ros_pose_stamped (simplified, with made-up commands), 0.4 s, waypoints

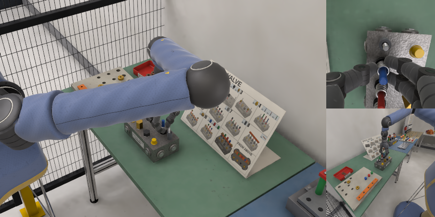R 625 -262 85, 0 0 -100, -99 12 0, 9, tips 0 -16 176, 15 16 178, -15 16 178. Base. Camera -191 -1191 1174, 51 59 -63, 75 -66 0
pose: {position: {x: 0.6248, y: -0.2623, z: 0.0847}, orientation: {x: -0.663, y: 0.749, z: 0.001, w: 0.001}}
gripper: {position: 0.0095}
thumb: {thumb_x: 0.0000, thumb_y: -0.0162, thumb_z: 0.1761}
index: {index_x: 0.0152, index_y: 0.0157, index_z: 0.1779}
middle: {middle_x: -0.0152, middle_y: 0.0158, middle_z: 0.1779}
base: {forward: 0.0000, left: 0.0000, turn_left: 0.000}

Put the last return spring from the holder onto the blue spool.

pose: {position: {x: 0.6248, y: -0.2623, z: 0.0807}, orientation: {x: -0.664, y: 0.747, z: 0.000, w: 0.001}}
gripper: {position: 0.0000}
thumb: {thumb_x: 0.0000, thumb_y: -0.0075, thumb_z: 0.1722}
index: {index_x: 0.0152, index_y: 0.0095, index_z: 0.1758}
middle: {middle_x: -0.0152, middle_y: 0.0094, middle_z: 0.1755}
base: {forward: 0.0001, left: 0.0000, turn_left: 0.000}
